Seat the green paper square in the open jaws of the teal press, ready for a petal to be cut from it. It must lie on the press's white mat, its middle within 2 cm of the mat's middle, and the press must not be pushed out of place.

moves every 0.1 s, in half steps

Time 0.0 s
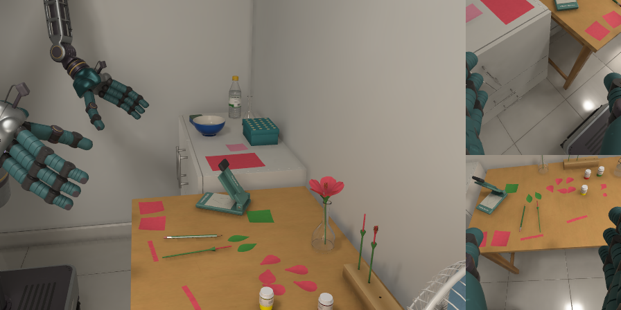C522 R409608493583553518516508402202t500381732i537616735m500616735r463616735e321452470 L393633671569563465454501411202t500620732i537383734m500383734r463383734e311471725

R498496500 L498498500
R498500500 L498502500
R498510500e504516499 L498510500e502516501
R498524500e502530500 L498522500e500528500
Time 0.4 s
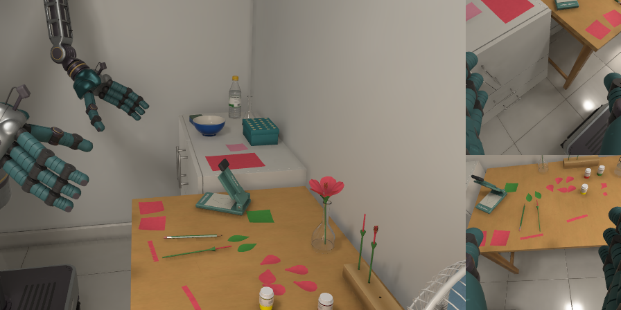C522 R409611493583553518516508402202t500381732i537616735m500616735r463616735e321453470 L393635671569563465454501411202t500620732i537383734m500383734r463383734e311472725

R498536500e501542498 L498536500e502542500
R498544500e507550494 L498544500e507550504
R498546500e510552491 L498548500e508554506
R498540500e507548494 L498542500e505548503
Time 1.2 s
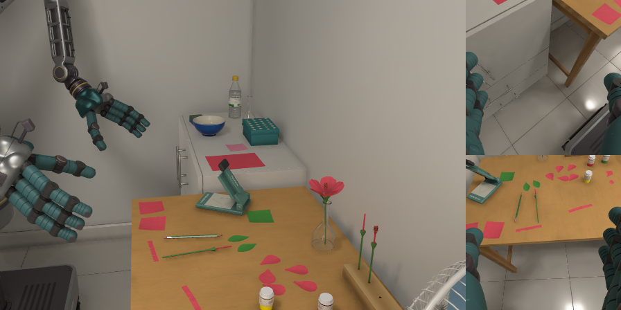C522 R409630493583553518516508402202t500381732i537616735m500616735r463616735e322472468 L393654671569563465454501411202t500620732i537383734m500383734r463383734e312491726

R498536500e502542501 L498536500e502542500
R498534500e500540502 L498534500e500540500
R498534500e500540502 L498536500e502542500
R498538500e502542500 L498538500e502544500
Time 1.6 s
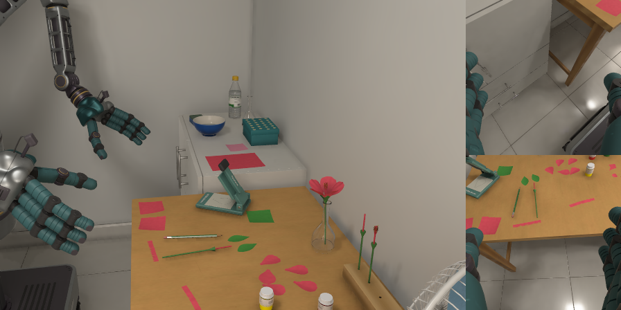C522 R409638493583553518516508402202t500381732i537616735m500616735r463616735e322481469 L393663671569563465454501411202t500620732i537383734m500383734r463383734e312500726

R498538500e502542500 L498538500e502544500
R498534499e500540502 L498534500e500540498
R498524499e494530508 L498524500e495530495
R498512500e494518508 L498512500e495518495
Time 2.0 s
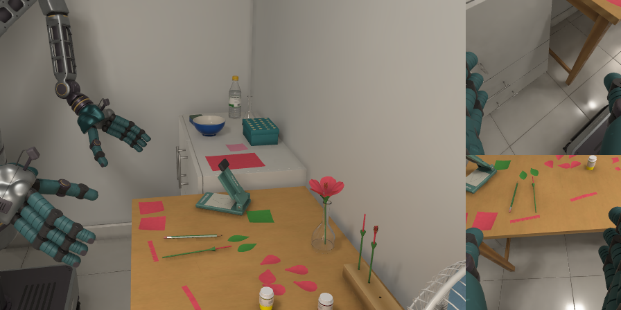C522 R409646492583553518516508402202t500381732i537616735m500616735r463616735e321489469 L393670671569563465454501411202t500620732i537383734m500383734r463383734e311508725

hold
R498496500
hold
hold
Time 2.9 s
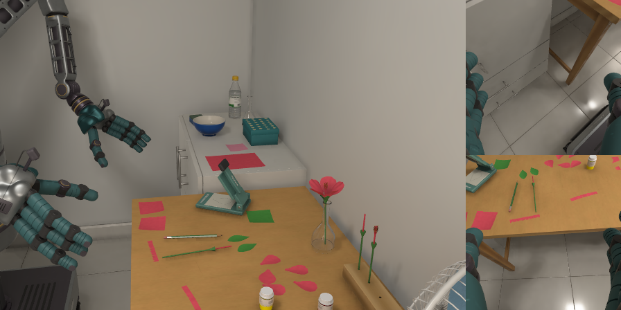C522 R409646492583553518516508402202t500381732i537634727m500616735r463634727e321489470 L393670671569563465454501411202t500620732i537383734m500383734r463383734e311508725

Ri500531481r500531481
Ri500525483r500525483
hold
hold
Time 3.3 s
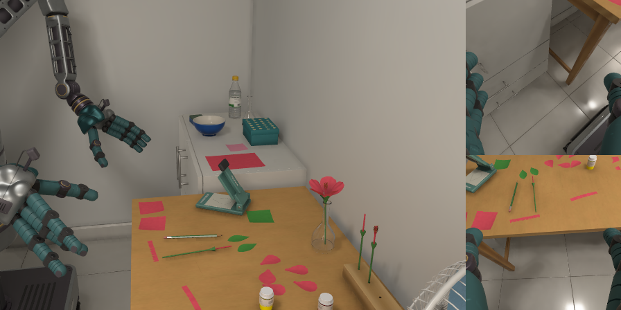C522 R409646492583553518516508402202t500380732i537662709m500616735r463662709e321489470 L393670671569563465454501411202t500620732i537383734m500383734r463383734e311508725

Ri500502498r500502498
R505496505t500506500m500495500
R515496513t500511500m500489500
R535496525t500511500m500489500
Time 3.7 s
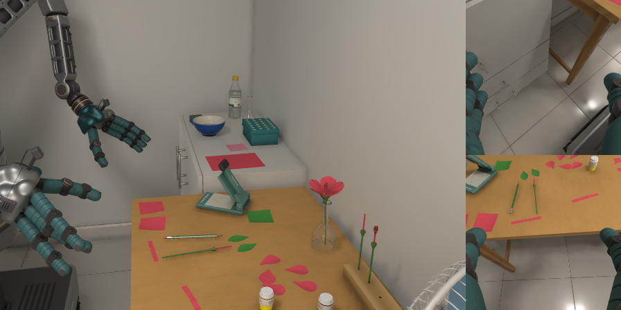C522 R412646494583553518516508402191t500389732i537664707m500608735r463664707e322489470 L393670671569563465454501411202t500620732i537383734m500383734r463383734e311508725

R559494539500502502500t500510499m500489499
R576494552501508506500t500507500m500489500
R582490556501516514500t500506500m500489500
R563490548502518516500t500506500m500488500
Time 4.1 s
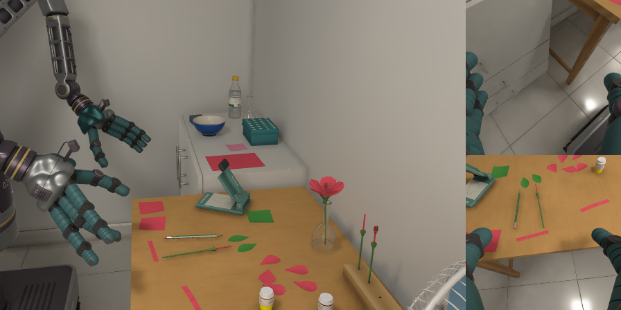C522 R429645505580558514509511401168t500398732i537664707m500594735r463664707e330488476 L393670671569563465454501411202t500620732i537383734m500383734r463383734e311508725

R535488533500512510500t500507500m500489500
R516492517499506504500t500508500m500489500
R515494511501504504500t500508500m500488500 L498496499
R517496510501504504500t500508499m500488500
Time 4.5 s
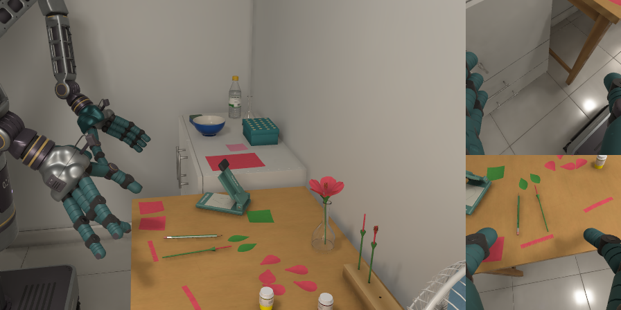C522 R433645509578562509502512401145t500407733i537664707m500580735r463664707e332486482 L393670671569563465454501411202t500620732i537383734m500383734r463383734e311508725

R517496512501504504500t500508499m500488500
R515496513501504504500t500509499m500490500 L498498500
R515496513501504504500t500509500m500495500
R515496513501504504500t500510500m500497500e524494533
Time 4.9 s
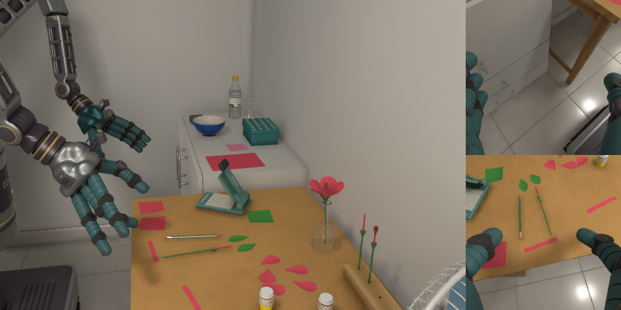C522 R437645511576565507499513401125t500416732i537664707m500569735r463664707e334485485 L393670671569563465454501411202t500620732i537383734m500383734r463383734e311508725

R513498513501504504500t500511500e533488550
R513496513499504502500t500511500e532488554
R513496509499506502500t500499500m500497500e528488555
R512494507499506502500t500500501i500496504m500493499r500496504e526488555
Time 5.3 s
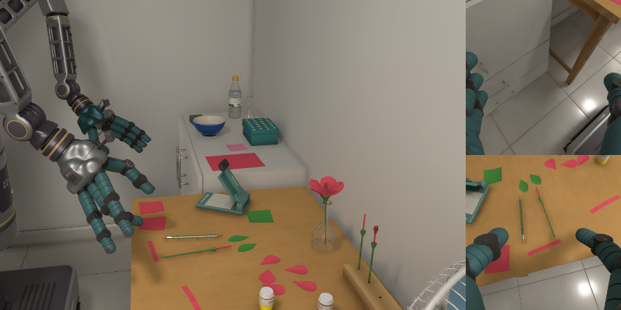C522 R440645514575566506496514401115t500425732i537664707m500568735r463664707e340482496 L393670671569563465454501411202t500620732i537383734m500383734r463383734e311508725

R512494507499504504500t500501500i500500499m500499500r500500499e523490554
R512496507499504504500t500504500i500501499m500502500e523490554
R513496509499504502500t500504500e523494554
R513496509499504502500t500504500r500505496e523496554
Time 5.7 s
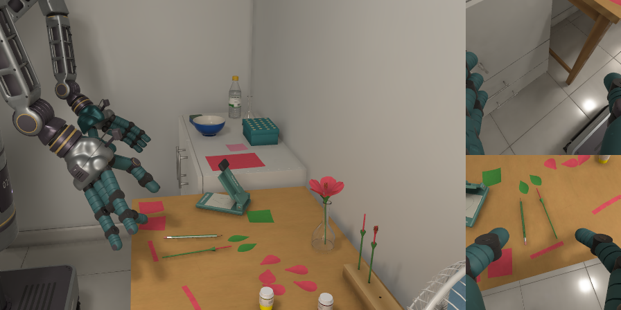C522 R444645516573568504493514401112t500427732i537665706m500567734r463658712e343480506 L393670671569563465454501411202t500620732i537383734m500383734r463383734e311508725

R512496507499506504500t500501500i500498502m500496500r500505495e521496553
R512496507t500501500i500499500m500501500r500506494e520496551
R511498510500504502500t500502500m500501500r500506494e520500549
R513498509500504502500i500501499r500506494e518500549
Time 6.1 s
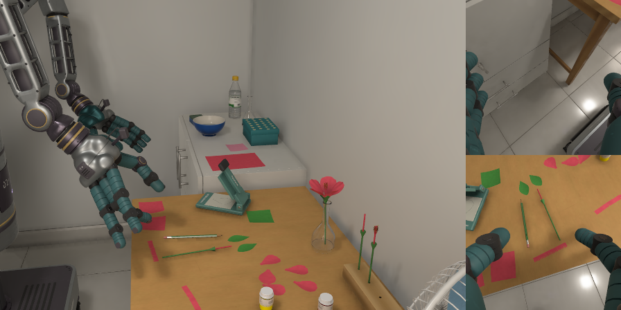C522 R446645518571570503489515402111t500428732i537663707m500567734r463658712e346479515 L393670671569563465454501411202t500620732i537383734m500383734r463383734e311508725

R517496512499506504500e520500559
R527498518499508506500r500506494e525500578
R534496523500512508500r500507494e526502592
R537498526500512508500r500507494e522504591
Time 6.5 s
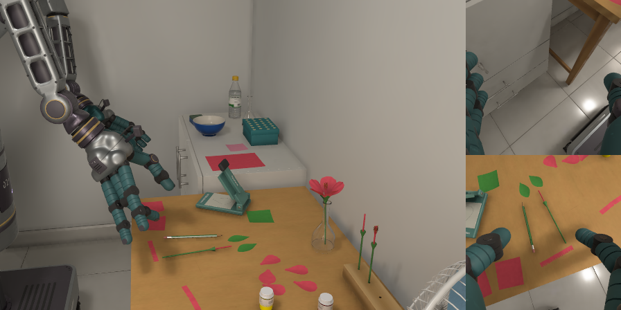C522 R453645521568574499482515403110t500429732i537664706m500568734r463660711e350478529 L393670671569563465454501411202t500620732i537383734m500383734r463383734e311508725

R540496527500512508500e522508589
R554500536501516514500e529516602
R573500548502522518500e536526607
R584502556503524520500e541534591
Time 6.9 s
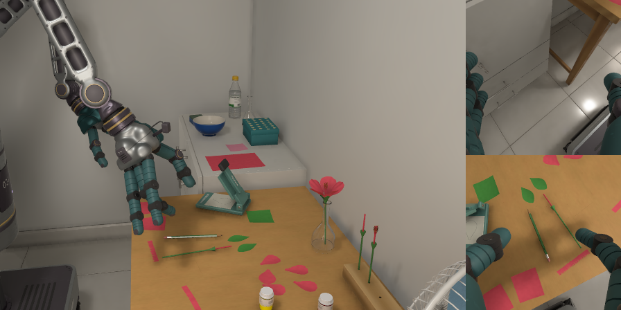C522 R466646530557582493468515407110t500429732i537664706m500568734r463664707e355481546 L393670671569563465454501411202t500620732i537383734m500383734r463383734e311508725

R582504556503524520500e545542557
R578506549501524520500
R577508545503524520500e562554493
R575510546505522519500e570562473
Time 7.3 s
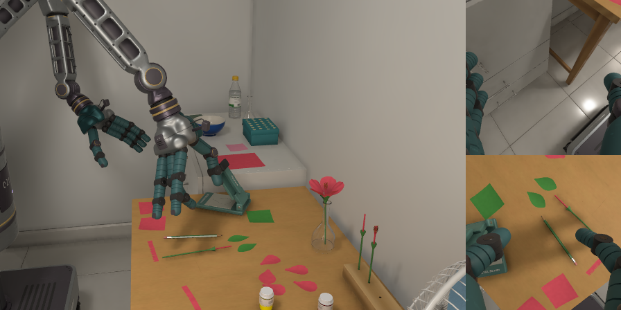C522 R483648542539591484447508416110t500429732i537664706m500568734r463664707e365491552 L393670672569563465454501411202t500620732i537383734m500383734r463383734e311508725

R569514539506522517500e573572468
R562518536508520517500e573582468
R559520531508520517500e573592470
R554524528508522517500e574604474
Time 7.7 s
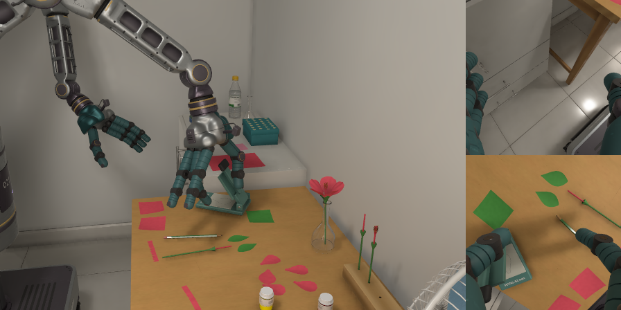C522 R496653550520596482431501427110t500429732i537664706m500568734r463664707e382509547 L393670672569563465454501411202t500620732i537383734m500383734r463383734e311508725

R549528523508522517500e569614479
R539532517508520515500e563618487
R532532513507518513500e554620495
R525538510506514509500e539608499
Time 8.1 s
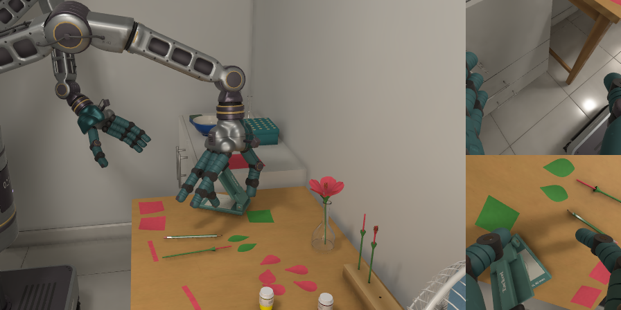C522 R504660555503599484420492440110t500429732i537664706m500568734r463664707e396535546 L393670671569563465454501411202t500620732i537383734m500383734r463383734e311508725

R518544508503506503500e528588497
R511540503e517556492
R504526501501498496500e508528490
R500512498
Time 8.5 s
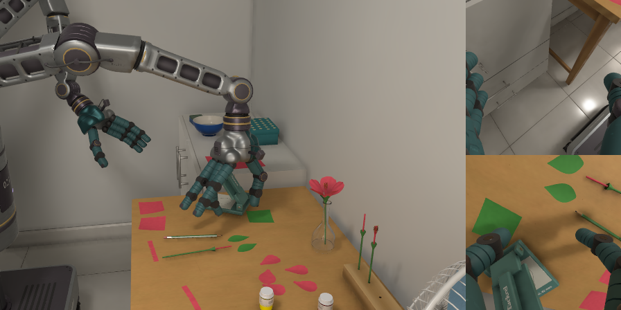C522 R506668556501599484420492441110t500429732i537664706m500568734r463664707e400549545 L393670671569563465454501411202t500620732i537383734m500383734r463383734e311508725

R500500498
R500494498501500498500
hold
R498498499
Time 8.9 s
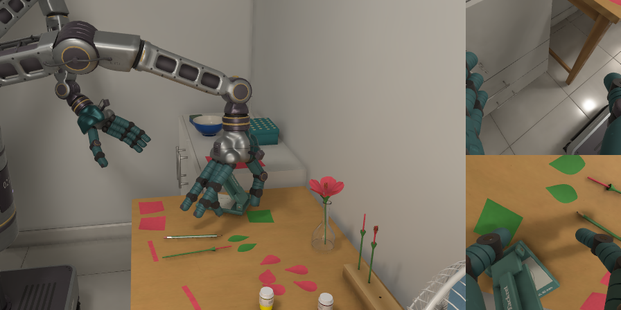C522 R506668556503599484420493441110t500429732i537664706m500568734r463664707e400547544 L393670672569563465454501411202t500620732i537383734m500383734r463383734e311508725

hold
R500500500
R506510499e509538502
R510522500e514558499
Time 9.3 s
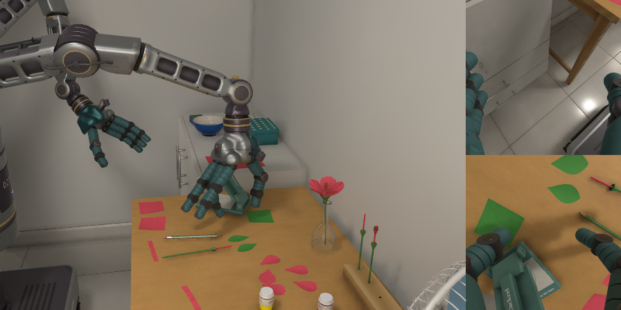C522 R507670556502599484420493441110t500429732i537664706m500568734r463664707e400550544 L393670672569563465454501411202t500620732i537383734m500383734r463383734e311508725

R514534497e513566501
R512536497e511564503
R505530497
R500520498
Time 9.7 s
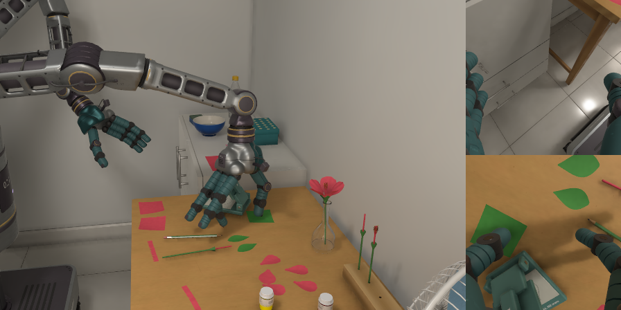C522 R510677556502599485420492441110t500429732i537664706m500568734r463664707e403561544 L393670671569563465454501411202t500620732i537383734m500383734r463383734e311508725

R500508500
R498504499
R498506499
R498506499
